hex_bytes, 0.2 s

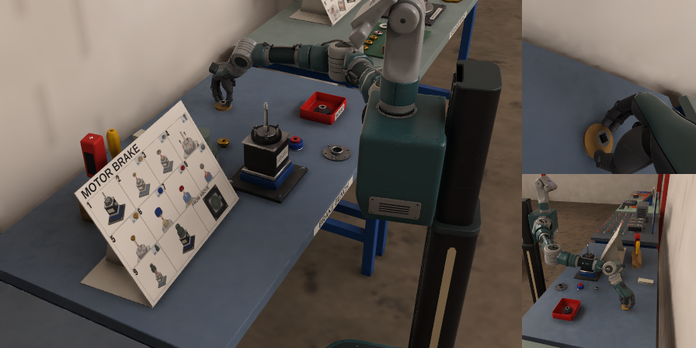R -138 1016 1879, -2 100 0, -60 -1 80, 34, tips 15 22 124, 23 72 126, 6 72 126, -10 40 66, -22 39 59. Base. Camera 1803, -1 57 82, 100 2 0

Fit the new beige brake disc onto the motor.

80580A839800800800A31800800800800800800800800800800800800800800800800800800
